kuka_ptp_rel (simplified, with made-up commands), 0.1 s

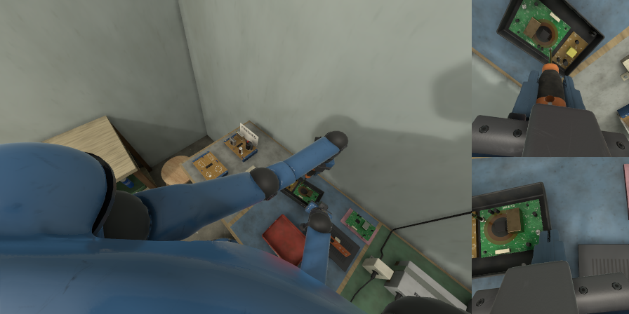R joints 4 -20 115 -15 -55 22, 448 -290 845, 62 -25 -74, -38 -92 -1, 2. L joints -42 54 44 0 -97 -135, 552 -207 967, 0 0 -100, -6 100 0, 33. Torso joints 708. Base. Camera 98 21 1622, 54 17 -83, 30 -95 0

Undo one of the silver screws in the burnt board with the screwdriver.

R: GRIP(0.3)
L: PTP_REL {A1 0.02, A2 -0.02, A3 -0.11, A4 0.01, A5 0.10, A6 10.88}
L: GRIP(23.0)
